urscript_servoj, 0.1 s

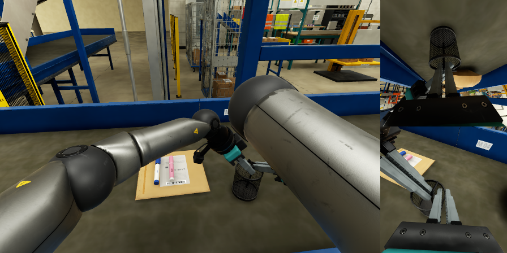R joints 98 -14 130 105 142 83 -134, 509 -262 92, 75 33 -58, 40 -92 0, 8. L joints 76 -6 -85 51 -83 52 144, 487 -229 104, 7 -63 -77, 99 10 1, 5. Torso joints 280. Camera 99 -10 503, 85 -9 -52, -11 -99 0
servoj([1.7065, -0.2511, 2.2715, 1.8402, 2.4769, 1.4562, -2.3367]) # right
rq_move(229) # right
servoj([1.3277, -0.0999, -1.4858, 0.8824, -1.4438, 0.9049, 2.5048]) # left
rq_move(239) # left
set_torso([0.280])

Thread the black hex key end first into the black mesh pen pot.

servoj([1.7059, -0.2505, 2.2720, 1.8394, 2.4779, 1.4568, -2.3370]) # right
rq_move(255) # right
servoj([1.3097, -0.1027, -1.4897, 0.8690, -1.4461, 0.8924, 2.4883]) # left
rq_move(255) # left
